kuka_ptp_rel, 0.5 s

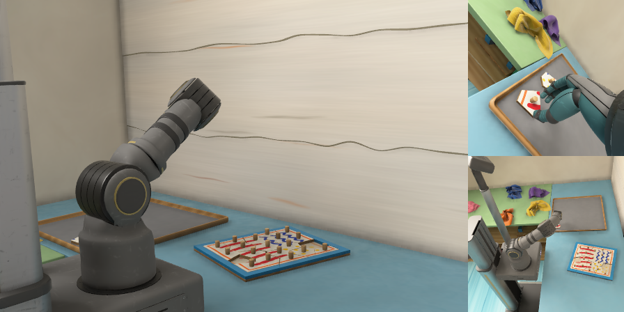R joints -2 55 62 108 -48 21 -17, 278 412 817, 0 -1 -100, -15 99 -1, 26, tips 12 20 105, 18 59 106, 4 59 105. Torso joints 500. Base. Camera -425 -822 1228, 68 72 -16, 72 -69 -3

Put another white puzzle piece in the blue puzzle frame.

PTP_REL {A1 -1.96, A2 1.95, A3 -0.05, A4 -2.09, A5 -0.27, A6 1.52, A7 -1.90}
GRIP(26.0)
